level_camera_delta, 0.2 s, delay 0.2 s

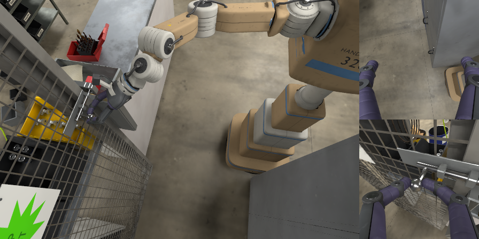R -296 532 247, -81 47 -35, -28 21 94, 16, tips 0 -20 147, 0 12 146. L 1094 436 236, -10 78 -62, -95 10 29, 126, tips 0 75 146, 0 -74 147. Camera 1894, -4 92 39, 100 5 0

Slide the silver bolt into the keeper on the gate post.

R500499499500501500484t500519493i500484492 L501500502500500500500
